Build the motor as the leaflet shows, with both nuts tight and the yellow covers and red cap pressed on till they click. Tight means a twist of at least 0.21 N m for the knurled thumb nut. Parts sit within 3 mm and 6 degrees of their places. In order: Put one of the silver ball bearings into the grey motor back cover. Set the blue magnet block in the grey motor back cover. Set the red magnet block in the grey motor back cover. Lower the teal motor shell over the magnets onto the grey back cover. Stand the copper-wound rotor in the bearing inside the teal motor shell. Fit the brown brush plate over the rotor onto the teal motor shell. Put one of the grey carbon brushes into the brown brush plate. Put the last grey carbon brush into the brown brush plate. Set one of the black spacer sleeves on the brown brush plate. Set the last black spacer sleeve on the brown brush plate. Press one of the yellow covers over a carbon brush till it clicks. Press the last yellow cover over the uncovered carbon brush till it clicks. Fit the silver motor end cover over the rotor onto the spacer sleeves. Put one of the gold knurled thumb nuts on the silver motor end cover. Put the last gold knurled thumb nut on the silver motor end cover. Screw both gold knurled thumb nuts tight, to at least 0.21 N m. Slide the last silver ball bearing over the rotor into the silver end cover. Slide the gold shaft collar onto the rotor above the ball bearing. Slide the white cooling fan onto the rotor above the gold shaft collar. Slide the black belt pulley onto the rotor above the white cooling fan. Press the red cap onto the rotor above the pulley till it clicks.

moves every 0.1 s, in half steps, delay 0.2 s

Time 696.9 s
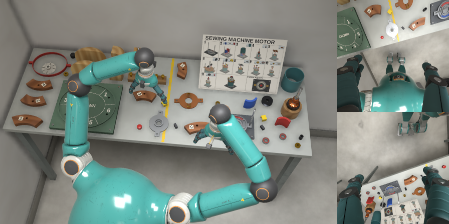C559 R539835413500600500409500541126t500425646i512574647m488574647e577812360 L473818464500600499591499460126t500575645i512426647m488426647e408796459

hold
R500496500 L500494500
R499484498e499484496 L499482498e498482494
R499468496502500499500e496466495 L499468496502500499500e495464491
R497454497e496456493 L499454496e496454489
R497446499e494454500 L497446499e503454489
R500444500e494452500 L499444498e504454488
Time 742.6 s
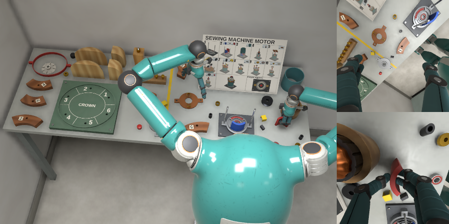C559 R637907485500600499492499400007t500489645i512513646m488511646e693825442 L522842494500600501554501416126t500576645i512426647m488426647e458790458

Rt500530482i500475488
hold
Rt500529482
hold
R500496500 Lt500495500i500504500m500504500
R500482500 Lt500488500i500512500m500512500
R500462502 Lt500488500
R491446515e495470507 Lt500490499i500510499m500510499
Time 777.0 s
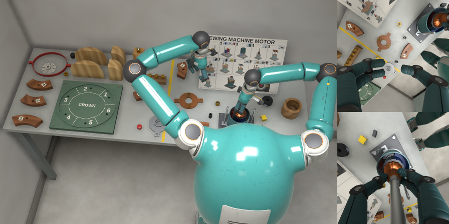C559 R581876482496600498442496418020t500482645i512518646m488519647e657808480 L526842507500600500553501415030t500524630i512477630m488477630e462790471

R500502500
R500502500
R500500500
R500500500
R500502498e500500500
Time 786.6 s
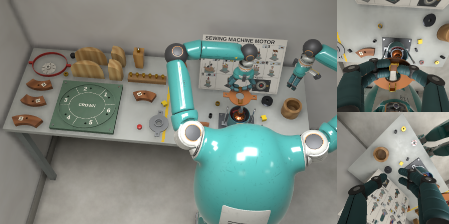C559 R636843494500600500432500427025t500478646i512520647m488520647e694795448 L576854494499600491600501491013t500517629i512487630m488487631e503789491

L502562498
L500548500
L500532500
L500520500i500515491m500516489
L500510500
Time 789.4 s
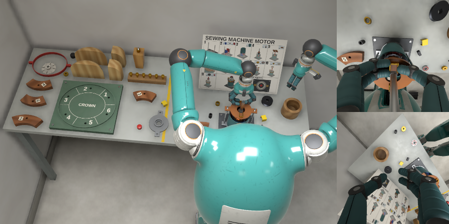C559 R636842494500600500432500427025t500478646i512520647m488520647e694795448 L579879492501599490600498490013t500517629i512487630m488487631e507803496

L500530500e502514504
L500530498e502518504
L500520500e502512502
L500506500500500498500e500502500
hold
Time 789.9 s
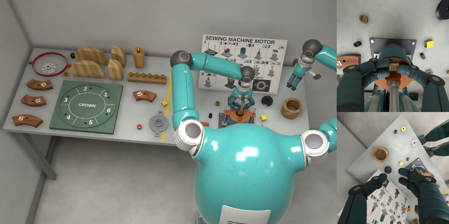C559 R636842494500600500432500427025t500478646i512520647m488520647e694794448 L579887492501599490600498490013t500517629i512487630m488487631e508806496

L500500500
hold
R496508496 Lt500490495i500508497m500509495
R489526493500502500500 Lt500501500i500501500m500501500
R481548488 Lt500502500i500499500m500499500
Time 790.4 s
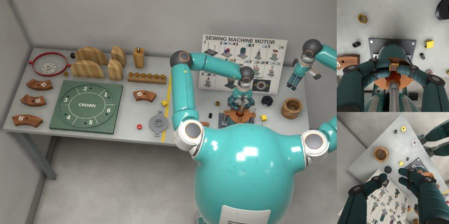C559 R636843493500600500432500427025t500478646i512520647m488520647e694795448 L579887492502599490600497491013t500517629i512487630m488487631e508807497

R472568481500504500500 Lt500503500i500497500m500497500
R467580477 Lt500503500i500496500m500496500
R466586477500504500500 Lt500507500i500491500m500491500
R464588478500506502500e490530523 L500492500t500506500
R463588476500506502500e489532525 L500474500t500502500i500493500
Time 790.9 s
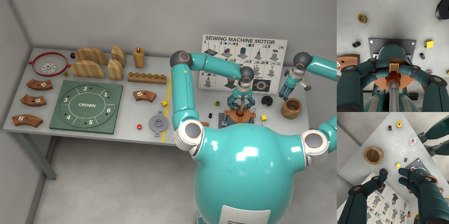C559 R628861488500600500430500429025t500478646i512520647m488520647e693802453 L579887492502599490600497491022t500522629i512483631m488483631e508807497

R465586475500506500500e483538530 L494448503i500497500
R467588475500506500500e479546532 L480428504i500499500
R467588477500504500500e479548530 L463416512502500502500i500501500
R467590477500504500500e477554531 L441422516504500502500
R472584481500504502500e478554524 L426428522504500502500
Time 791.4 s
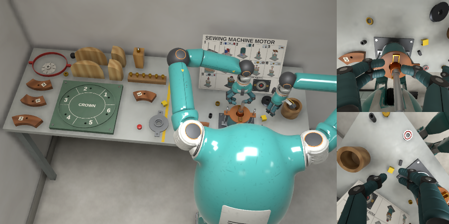C559 R619886482500600499426500433025t500478646i512520647m488520647e689813461 L575872493502600490600497491030t500524629i512477631m488477631e502798494

R478580486 L414436525504500502500
R487564491500502500500 L412444525504500502500
R494546497 L410448525506500501500
R498526500 L408450526506500503500
L406452526506500503500e430482449
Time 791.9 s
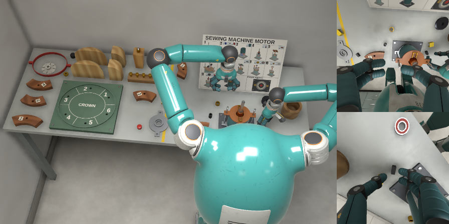C559 R613905478499600499424499435025t500478646i512520647m488520647e684826466 L552855499501600495600498491029t500524629i512478631m488477631e480791484

L410456525506500501500
R500500500 L416460525504500502500
L430470521502500502500
L451478515502500502500
L473488509
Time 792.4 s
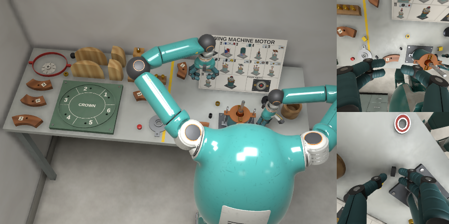C559 R613906478499600499424499435025t500478646i512520647m488520647e684826465 L529844506500600500600500490029t500524629i512478631m488477631e463789472

L490494503
hold
hold
L500502500
hold
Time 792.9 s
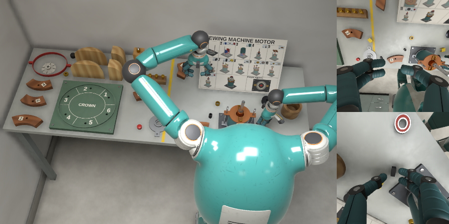C559 R613906478499600499424499435025t500478646i512520647m488520647e684826465 L525842507500600501600501491029t500524629i512478631m488477631e461789470

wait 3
Lt500502502i500498502m500498502
Lt500512511i500487510m500488510
Lt500528517i500469517m500469517
Lt500544514i500461514m500461514
Lt500536506i500466506m500466506
Lt500524498
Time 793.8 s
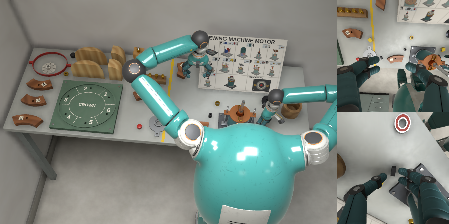C559 R613906478499600499424499435025t500478646i512520647m488520647e684826465 L525842507499600501600501491085t500551647i512449647m488449647e461789470

Li500488498m500488498
Lt500504499
hold
Li500498500
R500508500
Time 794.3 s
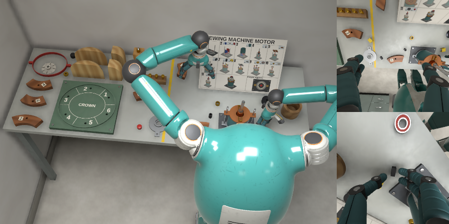C559 R613906478499600499424499435025t500478646i512520647m488520647e684826465 L525842507499600501600501491126t500575645i512427647m488427647e461789470

R500522500500502500500
R498532500500504500500
R498534500
R500526500
R502512500
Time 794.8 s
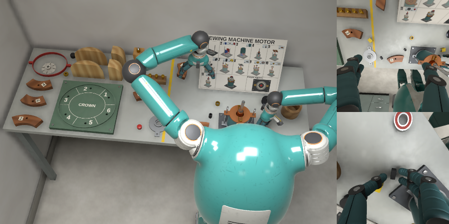C559 R613912478499600499423499436025t500478646i512520647m488520647e683830466 L525842507499600501600501491126t500575646i512426647m488426647e461789470

hold
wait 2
Rt500506500i500495500m500495500
hold
Ri500495500m500494500
Rt500506500i500495500m500494500
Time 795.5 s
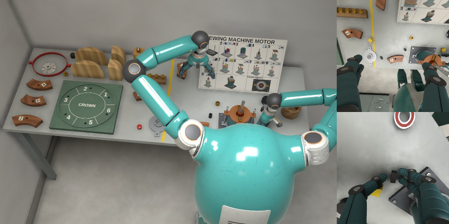C559 R613914478499600499423499436023t500479646i512519647m488519647e683831466 L525842507500600501600501491126t500575646i512426647m488426647e461789470

Rt500505500i500495500m500494500
Rt500505500i500495500m500494500
Rt500502499i500499499m500499499
Rt500505497i500497498m500497498
Rt500508496i500495497m500495497
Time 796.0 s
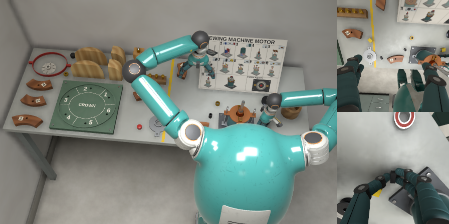C559 R613914478499600499423499436009t500487646i512513647m488512647e683831466 L525842507499600501600501491126t500575646i512426647m488426647e461789470

Rt500507497i500495498
hold
hold
R500488500 Lt500492500i500509500m500509500
R500470500 Lt500488500i500512500m500512500
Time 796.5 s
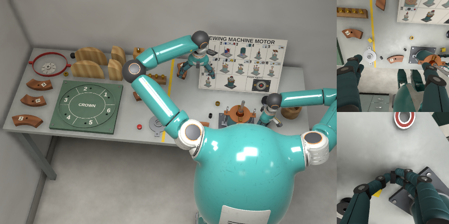C559 R613914478499600499423499436008t500488645i512513646m488512646e683831466 L525842507499600501600501491126t500575646i512426647m488426647e461789470

R500444500 Li500511500m500511500
R498422500 Lt500491499i500510499m500511499
R498404500500506500500 Lt500493500i500511500m500511500
R496394500500514500500e506432495 Lt500494500i500511500m500511500
R494390499500518500500e500430496 Lt500494500i500512500m500512500
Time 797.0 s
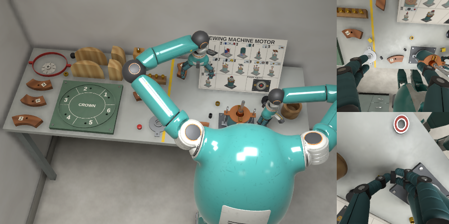C559 R613900478499600500423499437008t500488645i512513646m488512646e685821465 L525842507500600501600501491102t500561646i512442647m488442647e461789470

R490392499498522500500e497434494 Lt500493500i500511500m500512500
R484392500498526500500 L500500500t500492500i500511500m500512500
R478390502500532500500 Lt500492500i500512500m500512500
R468396501500538500500 Lt500491500i500512500m500512500
R458400502498542500500 Lt500491500i500512500m500512500
